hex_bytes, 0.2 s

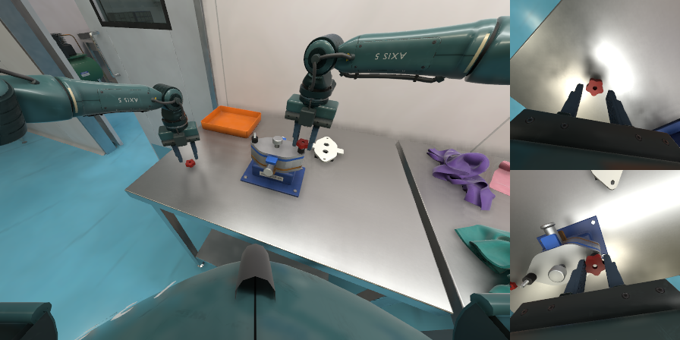R 134 282 391, 0 100 0, 90 0 -45, 31. L -238 393 463, -1 100 -1, 95 1 32, 42. Base. Head 0 45. Camera 437, 0 70 71, 100 0 0

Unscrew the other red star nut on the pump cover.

8008008008048002C7FFF8038027538057F99829E0800800800800800
